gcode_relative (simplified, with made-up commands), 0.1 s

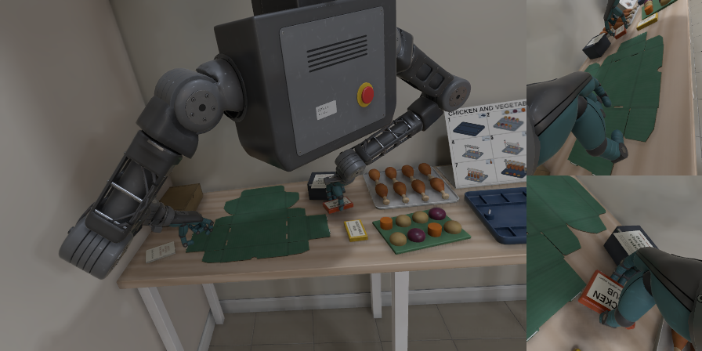R 225 -249 49, 0 -1 -100, 93 -36 0, 53, tips 15 13 125, 24 81 125, 7 81 125, -10 43 56. L 385 226 70, 0 -12 -99, 4 99 -12, 27, tips 16 -18 106, 16 -76 108, 6 -44 74, -10 -40 66. Base. Camera -523 441 680, 79 -44 -42, -55 -82 -18

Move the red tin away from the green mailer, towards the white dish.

T1 G91 G1 X-4.0 Y-4.5 Z0.1 A0.1 B0.2 C3.8 S38.0
T2 G91 G1 X0.0 Y0.0 Z0.0 A0.0 B0.0 C0.0 S27.2
